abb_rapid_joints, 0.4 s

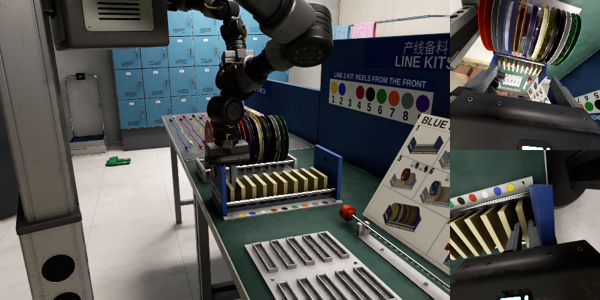R joints 66 0 -120 100 -65 -29 113, 318 -40 55, 1 0 -100, -97 24 -1, 14. L joints 92 42 -107 95 -55 23 42, 523 216 292, -12 -48 -87, 97 -24 0, 110. Torso joints 925. Base. Camera -99 -819 413, 45 85 -28, 88 -47 -3
T_ROB_R: MoveAbsJ [65.7,0.3,-119.8,99.8,-64.8,-29.2,113.3], vmax, fine, tool0;
T_ROB_R: g_MoveTo 13.7;
T_ROB_L: MoveAbsJ [92.3,42.5,-106.7,94.8,-55.1,23.4,42.5], vmax, fine, tool0;
T_ROB_L: g_MoveTo 110.0;
Set_torso [924.7];
Set_base [0.0,0.0,0.0];

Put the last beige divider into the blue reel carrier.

T_ROB_R: MoveAbsJ [66.5,0.8,-119.4,102.2,-65.9,-29.4,115.1], vmax, fine, tool0;
T_ROB_R: g_MoveTo 22.2;
T_ROB_L: MoveAbsJ [91.5,42.5,-106.8,94.9,-54.7,22.9,42.3], vmax, fine, tool0;
T_ROB_L: g_MoveTo 70.0;
